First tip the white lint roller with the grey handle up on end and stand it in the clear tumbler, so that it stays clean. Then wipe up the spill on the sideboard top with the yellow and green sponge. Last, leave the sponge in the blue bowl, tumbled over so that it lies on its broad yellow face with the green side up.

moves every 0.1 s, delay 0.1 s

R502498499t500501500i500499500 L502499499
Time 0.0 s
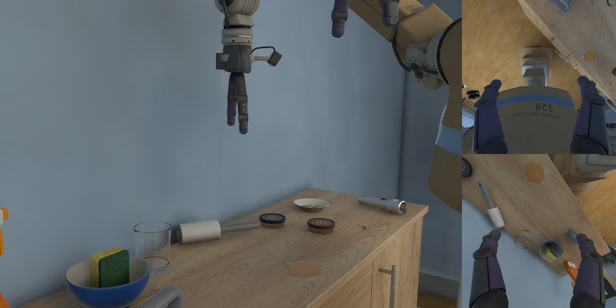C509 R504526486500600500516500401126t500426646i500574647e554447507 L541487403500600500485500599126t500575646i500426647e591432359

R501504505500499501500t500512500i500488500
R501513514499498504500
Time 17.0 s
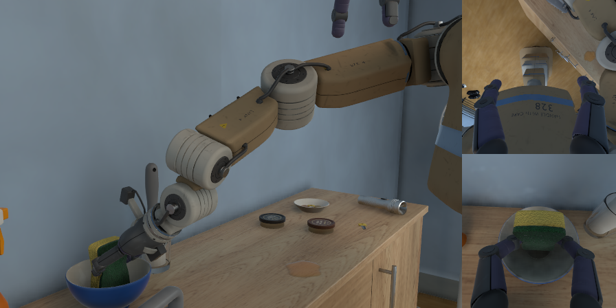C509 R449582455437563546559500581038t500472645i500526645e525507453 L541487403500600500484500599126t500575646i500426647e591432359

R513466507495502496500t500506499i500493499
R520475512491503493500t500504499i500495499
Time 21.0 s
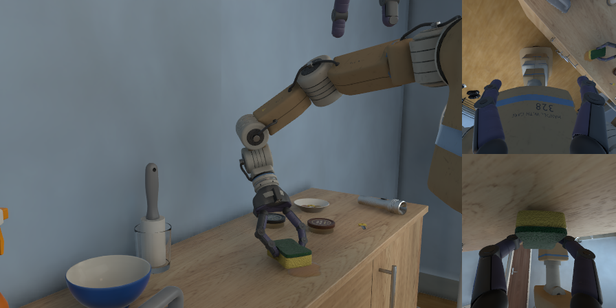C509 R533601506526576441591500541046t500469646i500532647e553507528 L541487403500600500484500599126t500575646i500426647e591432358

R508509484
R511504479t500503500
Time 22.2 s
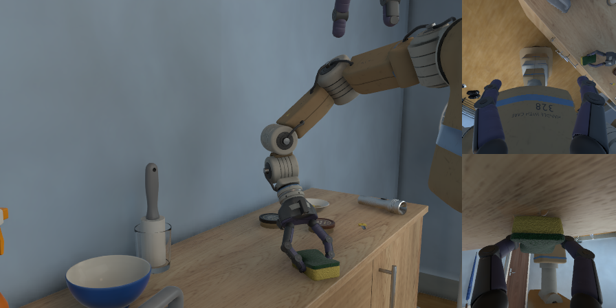C509 R546603500526576441591500540046t500468647i500530647e565506535 L541487403500600500484500599126t500575646i500426647e591432359

R491498526
R492492521 L501499499
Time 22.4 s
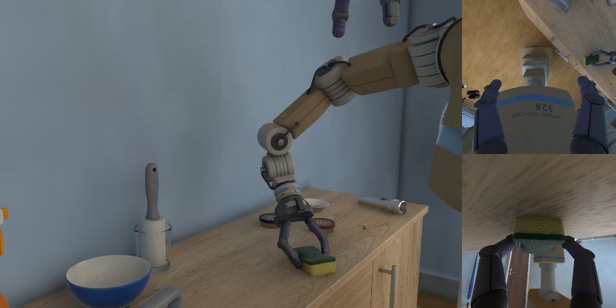C509 R544603506526576441592500540046t500468647i500531647e563507534 L541487403500600500484500599126t500575646i500426647e591432359

R494485516
R497480510
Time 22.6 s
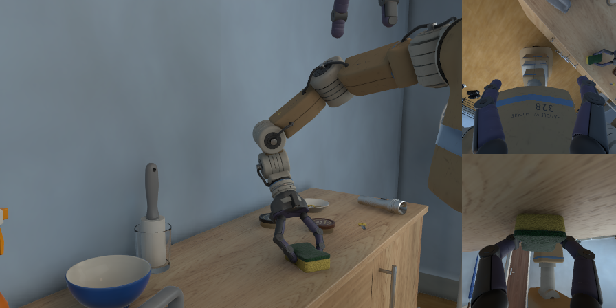C509 R542600509526577441592500540047t500468647i500532647e562506533 L541487403500600500484500599126t500575646i500426647e591432359

R500479503
R501486499
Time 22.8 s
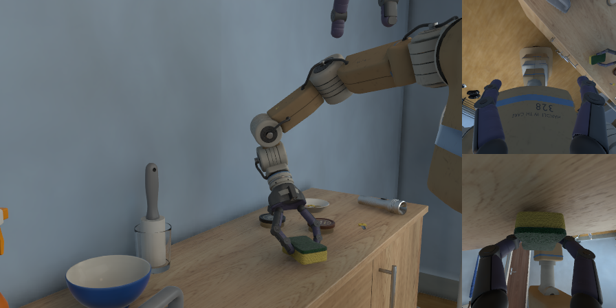C509 R541596511526577441592500540047t500468647i500532647e563504534 L541487403500600500484500599126t500575646i500426647e591432358

R501494499
hold
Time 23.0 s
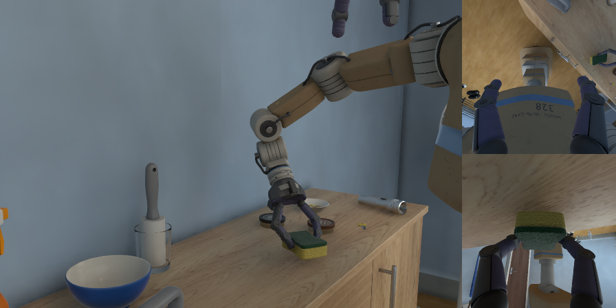C509 R541595511526577441591500540047t500468647i500532647e563503534 L541487403500600500484500599126t500575646i500426647e591432358

hold
R493492494500504500500
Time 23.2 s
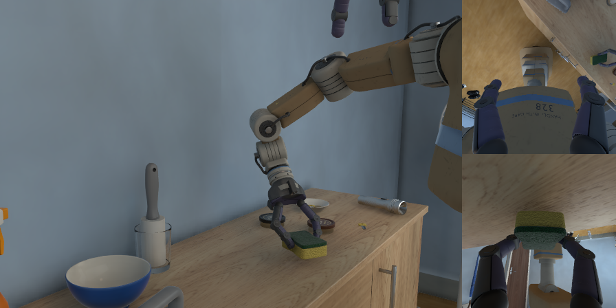C509 R541595511526577441591500540047t500468647i500532647e562503534 L541487403500600500484500599126t500575646i500426647e591432358

R483486488500509500500
R475481483500513500500
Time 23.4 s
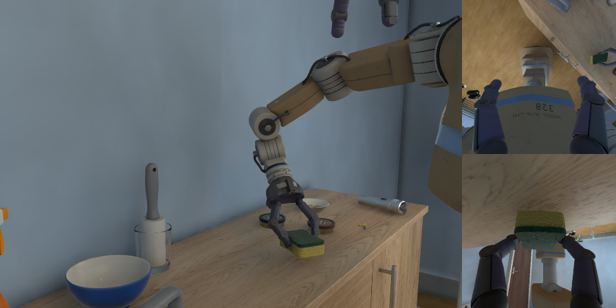C509 R537592508522577440594500535047t500468647i500532647e563502535 L541487403500600500484500599126t500575646i500426647e591432358

R469478480500516500500
R465477478500518500500
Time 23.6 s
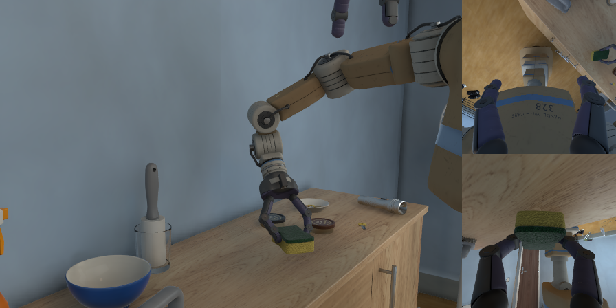C509 R530588504515577438597500523047t500468647i500532647e565501535 L541487403500600500484500599126t500575646i500426647e591432358

R465478478500518501500
R464481477499518501500
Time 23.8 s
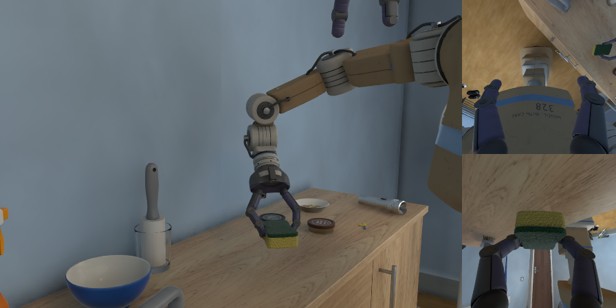C509 R522584500507577437599500510047t500468647i500532647e566500536 L541487403500600500484500599126t500575646i500426647e591432358

R462485476499518500500
R460490475500518500500
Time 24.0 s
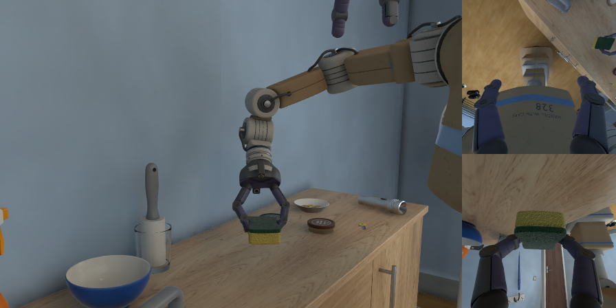C509 R513581494498577436600500497047t500468647i500532647e565500536 L541487403500600500484500599126t500575646i500426647e591432358

R459494474500518501500e488499495
R459495474500518501500e486501493
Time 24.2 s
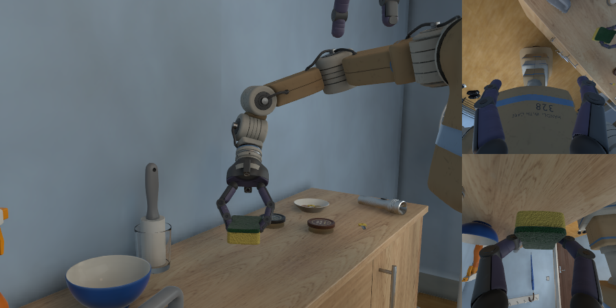C509 R504580489490577437599500483047t500468647i500532647e563500535 L541487403500600500484500599126t500575646i500426647e591432358

R459494475500518501500
R459495475500518500500
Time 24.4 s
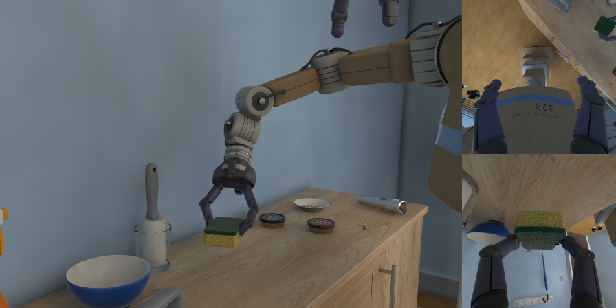C509 R494579483481577439596500471047t500468647i500532647e559501533 L541487403500600500484500599126t500575646i500426647e591432358

R458495473500519500500
R458496473500518501500
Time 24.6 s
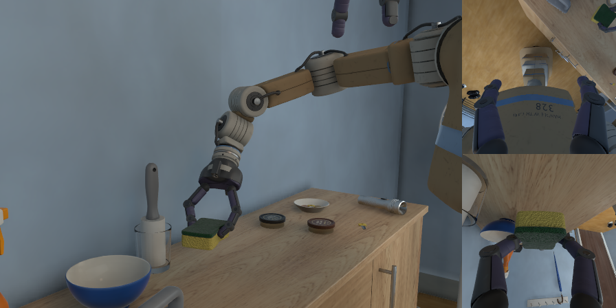C509 R484578478473577442591499458047t500468647i500532647e555502530 L541487403500600500484500599126t500575646i500426647e591432358

R458497474500517501500
R458498474500517501500
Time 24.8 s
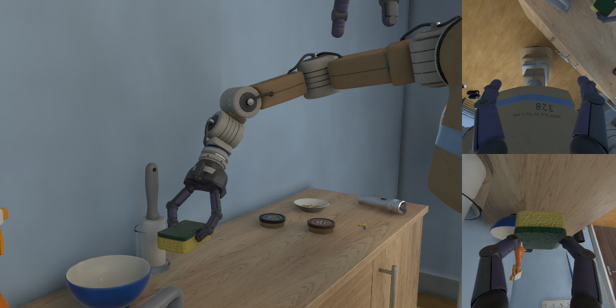C509 R475578472466577445585499447047t500468647i500532647e550504526 L541487403500600500484500599126t500575646i500426647e591432358

R457500474501517501500
R458500474501516501500
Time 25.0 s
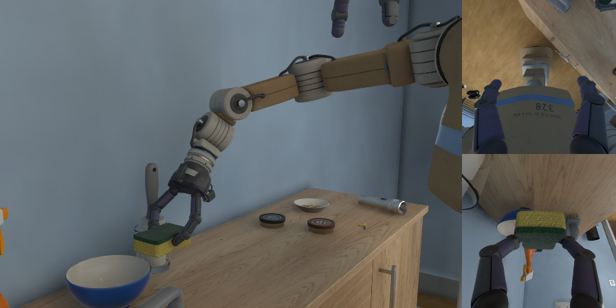C509 R465578466459576450577500436047t500468647i500532647e544506520 L541487403500600500484500599126t500575646i500426647e591432358

R460500475501515500500
R465500478501512500500
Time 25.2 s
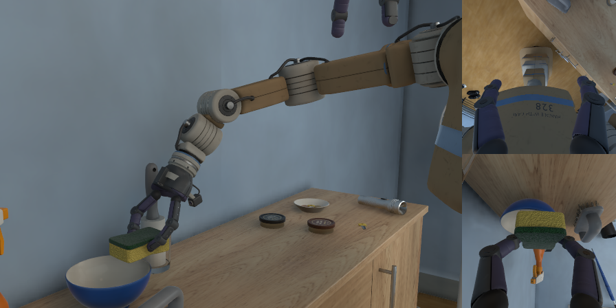C509 R456578461454577455570499428047t500468647i500532647e537507512 L541487403500600500484500599126t500575646i500426647e591432359

R475500484501509501500
R487499492501506501500
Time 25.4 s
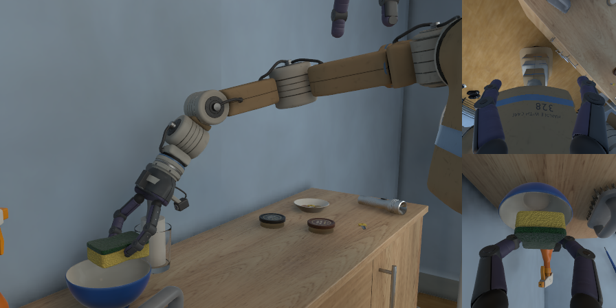C509 R450579457451577458565500424047t500468647i500532647e534508506 L541487403500600500484500599126t500575646i500426647e591432359

hold
hold
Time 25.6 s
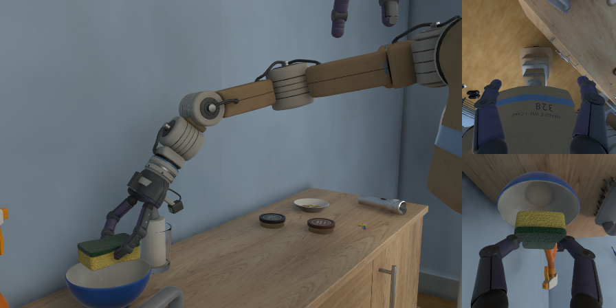C509 R448579457450577460563500422047t500468647i500532647e533508505 L541487403500600500484500599126t500575646i500426647e591432359

hold
R502504499
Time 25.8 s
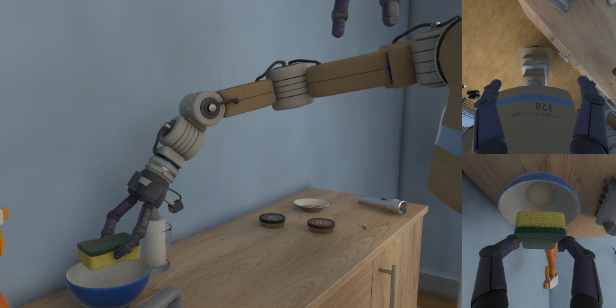C509 R448579457450577460563500422047t500468647i500532647e533508505 L541487403500600500484500599126t500575646i500426647e591432359

R501511499
R501516499
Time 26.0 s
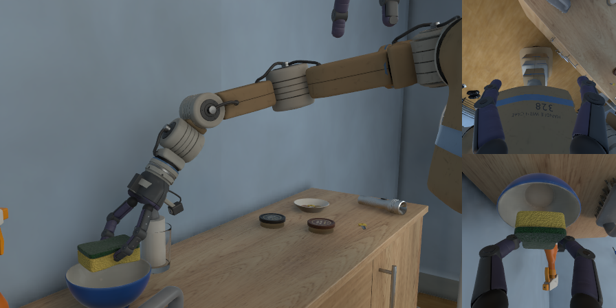C509 R448581457450577460563500422047t500468647i500532647e533510504 L541487403500600500484500599126t500575646i500426647e591432359

R502520499
R502521500
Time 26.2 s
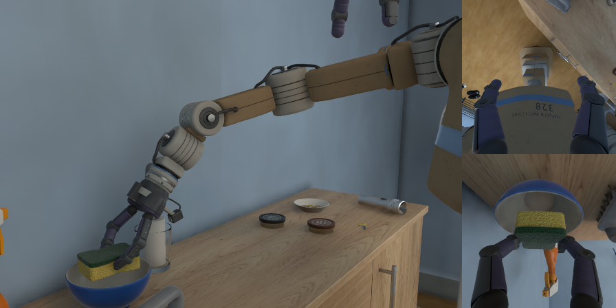C509 R448586457450577460563500422047t500468647i500532647e533512503 L541487403500600500484500599126t500575646i500426647e591432359

R502520500
R502516500
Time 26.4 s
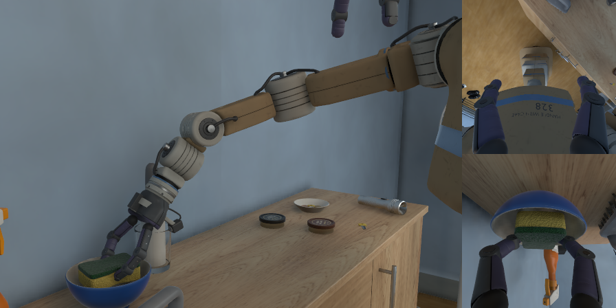C509 R448591457450577460563500422047t500468647i500532647e533515501 L541487403500600500484500599126t500575646i500426647e591432359

R502512500
R502506499
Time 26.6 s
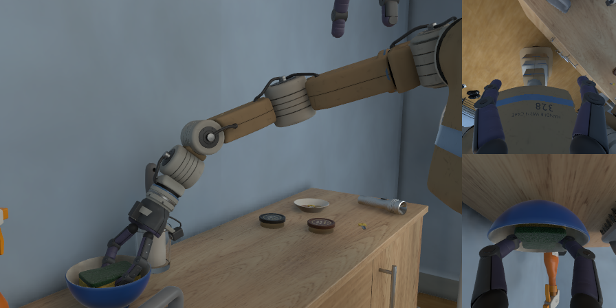C509 R448594457450577460563500422047t500468647i500532647e533517500 L541487403500600500484500599126t500575646i500426647e591432359

hold
hold
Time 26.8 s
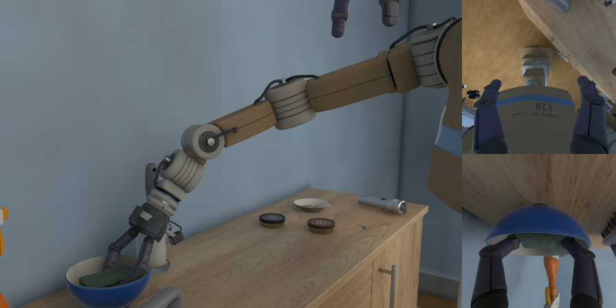C509 R448595457450577460563500422047t500468647i500532647e533517500 L541487403500600500484500599126t500575646i500426647e591432359

hold
hold
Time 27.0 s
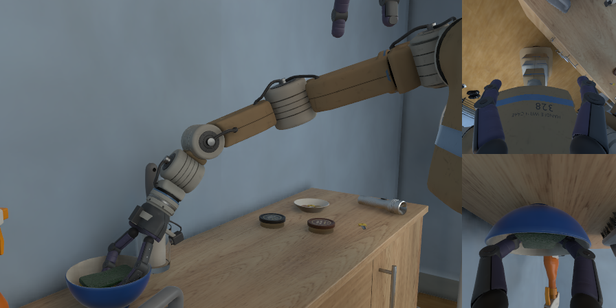C509 R448595457450577460563500422047t500468647i500532647e533517500 L541487403500600500484500599126t500575646i500426647e591432359

R501498500
hold
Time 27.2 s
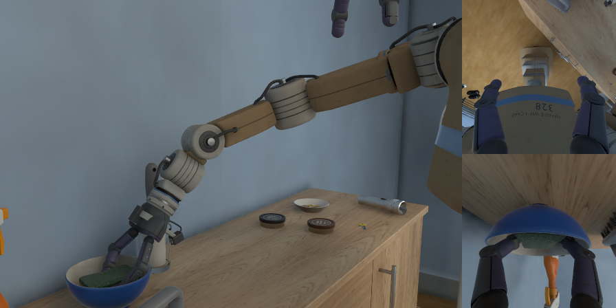C509 R448595457450577460563500422047t500468647i500532647e533517500 L541487403500600500484500599126t500575646i500426647e591432359

hold
hold
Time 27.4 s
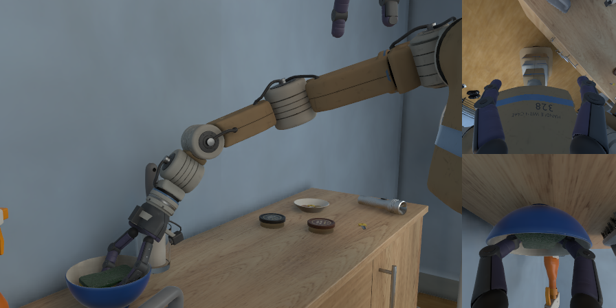C509 R448595457450577460563500422047t500468647i500532647e533517500 L541487403500600500484500599126t500575646i500426647e591432359

Rt500503499i500496499
Rt500496500i500503500
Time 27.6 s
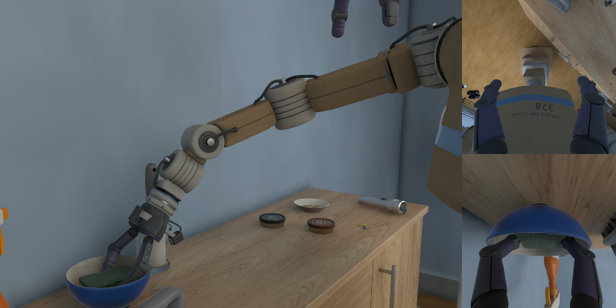C509 R448595457450577460563500422047t500468647i500532647e533517500 L541487403500600500484500599126t500575646i500426647e591432359

Rt500490500i500510500
Rt500489499i500511499
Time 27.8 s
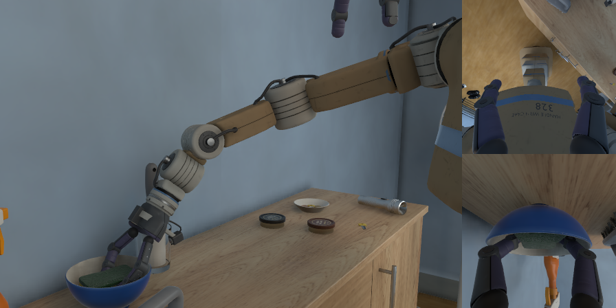C509 R448595457450577460563500422057t500463647i500537647e533517500 L541487403500600500484500599126t500575646i500426647e591432359

Rt500491499i500509499
Rt500495499i500505499
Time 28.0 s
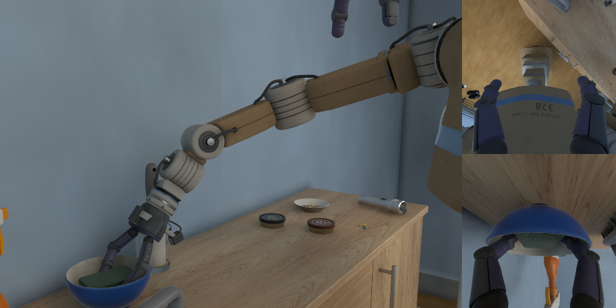C509 R448595457450577460563500422070t500456646i500543647e533517500 L541487403500600500484500599126t500575646i500426647e591432359

Rt500499500i500501500
hold
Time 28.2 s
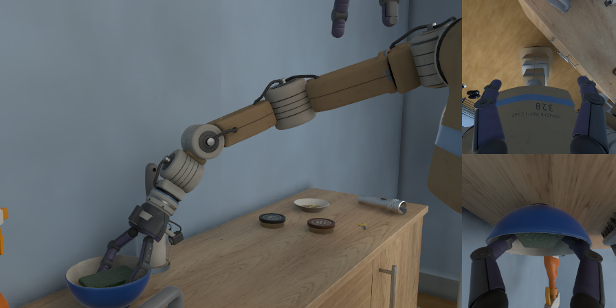C509 R448595457450577460563500422074t500454646i500545646e533517500 L541487403500600500484500599126t500575646i500426647e591432359

R502492500
R503483500
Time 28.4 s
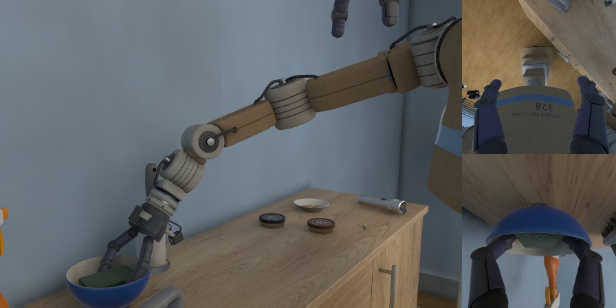C509 R448594457450577460563500422073t500455646i500544647e533516500 L541487403500600500484500599126t500575646i500426647e591432359

R505472501e501483512
R506463502
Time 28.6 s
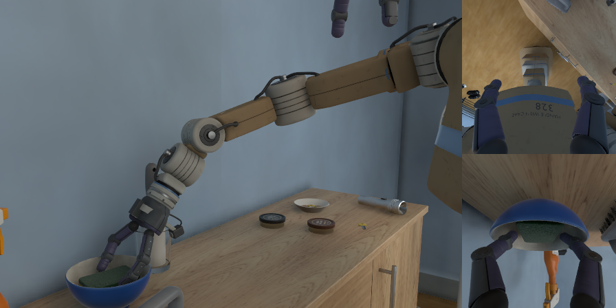C509 R449588458450577460563501422072t500455646i500544647e533513503 L541487403500600500484500599126t500575646i500426647e591432359

R507456503
R509452505
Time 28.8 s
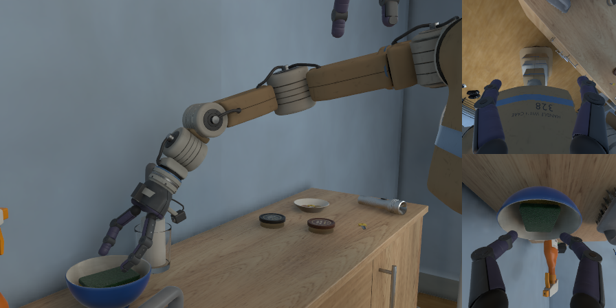C509 R450579459450577460563501422072t500455646i500544647e534508508 L541487403500600500484500599126t500575646i500426647e591432359

R511451506
R511449506
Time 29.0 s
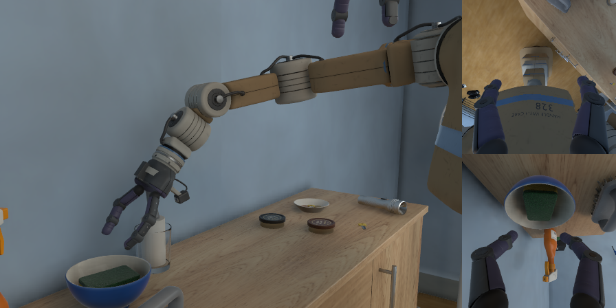C509 R452569460450577460563501422072t500455646i500544647e536503512 L541487403500600500484500599126t500575646i500426647e591432359

R510453506
R508462505
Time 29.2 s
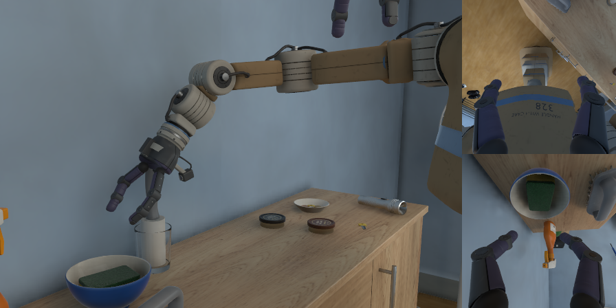C509 R454559462450577460563501422072t500455646i500544647e538499515 L541487403500600500484500599126t500575646i500426647e591432359

R506474503
R504488500
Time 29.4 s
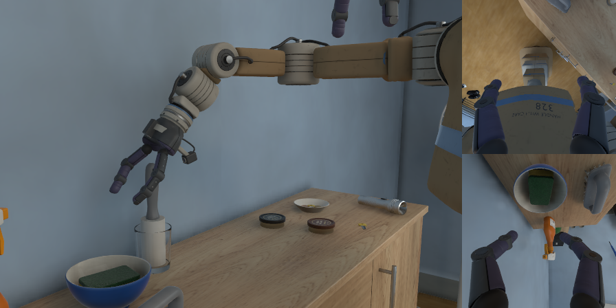C509 R455553463450577460563501422072t500455646i500544647e539496516 L541487403500600500484500599126t500575646i500426647e591432359

hold
hold
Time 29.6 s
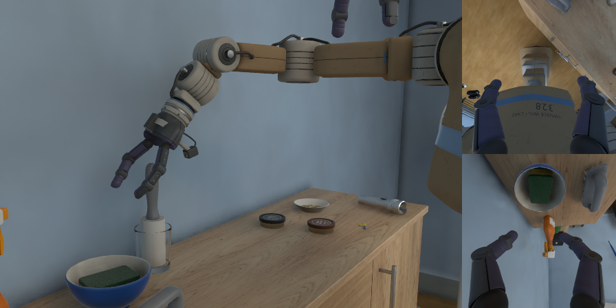C509 R455552463450577460563500422072t500455646i500544647e539496516 L541487403500600500484500599126t500575646i500426647e591432359

R501499499
hold
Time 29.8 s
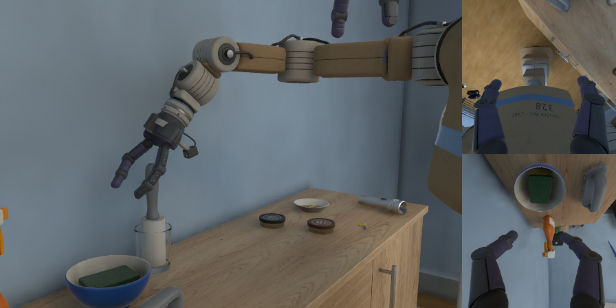C509 R455553463450577460563500422072t500455646i500544647e539496516 L541487403500600500484500599126t500575646i500426647e591432359

hold
hold
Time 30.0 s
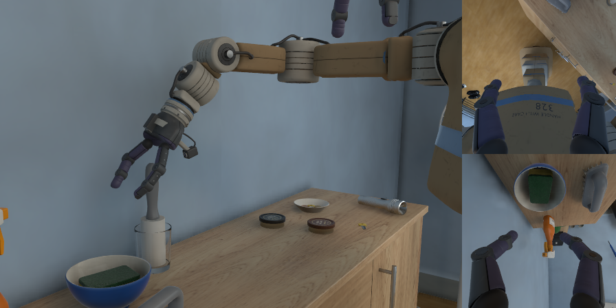C509 R455553463450577460563500422072t500455646i500544647e539496516 L541487403500600500484500599126t500575646i500426647e591432359

hold
hold
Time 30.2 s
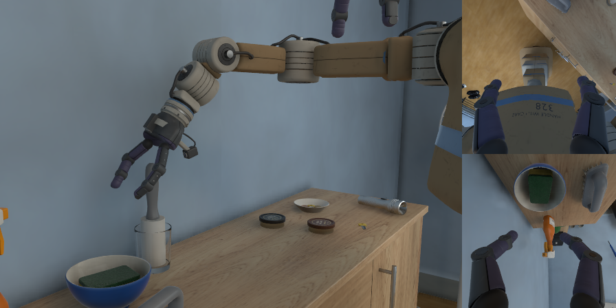C509 R455553463450577460563500422072t500455646i500544647e539496516 L541487403500600500484500599126t500575646i500426647e591432359

hold
hold
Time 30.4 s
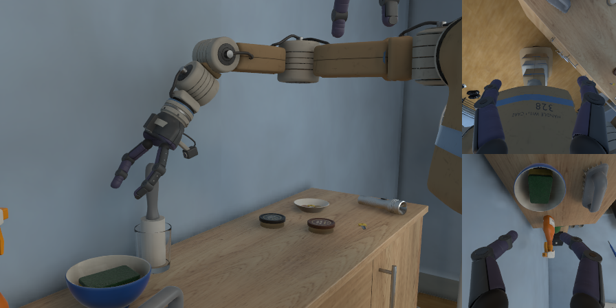C509 R455553463450577460563500422072t500455646i500544647e539496516 L541487403500600500484500599126t500575646i500426647e591432359

hold
hold
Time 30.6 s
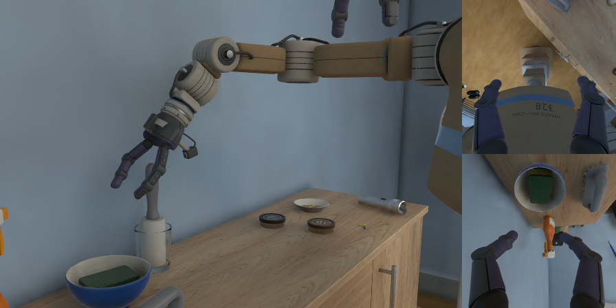C509 R455553463450577460563500422072t500455646i500544647e539496516 L541487403500600500484500599126t500575646i500426647e591432359

hold
hold
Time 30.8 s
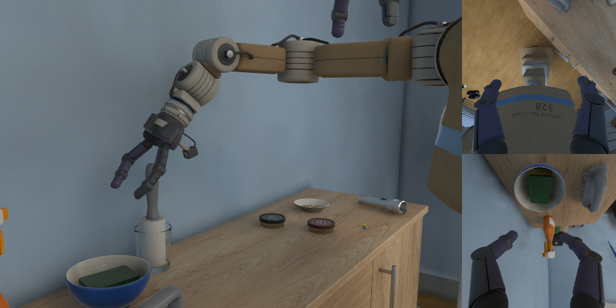C509 R455553463450577460563500422072t500455646i500544647e539496516 L541487403500600500484500599126t500575646i500426647e591432359

hold
hold
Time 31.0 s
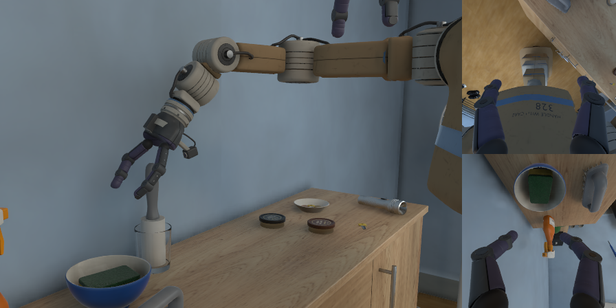C509 R455553463450577460563500422072t500455646i500544647e539496516 L541487403500600500484500599126t500575646i500426647e591432359

done
